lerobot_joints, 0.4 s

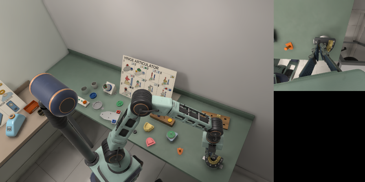R joints 23 31 -26 97 15 56 -84, 403 -343 87, 0 0 -100, 50 -87 0, 7. Torso joints 285. Base. Camera -72 -551 1191, 36 58 -73, 72 -67 -18
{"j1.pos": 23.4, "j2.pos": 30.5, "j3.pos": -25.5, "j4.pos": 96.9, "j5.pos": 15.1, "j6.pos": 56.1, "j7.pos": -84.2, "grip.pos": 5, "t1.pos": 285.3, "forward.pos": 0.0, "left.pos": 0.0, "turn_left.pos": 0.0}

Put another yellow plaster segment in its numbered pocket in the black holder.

{"j1.pos": 23.5, "j2.pos": 30.6, "j3.pos": -25.4, "j4.pos": 96.9, "j5.pos": 15.2, "j6.pos": 55.9, "j7.pos": -84.3, "grip.pos": 15, "t1.pos": 285.1, "forward.pos": 0.0, "left.pos": -0.1, "turn_left.pos": 0.0}
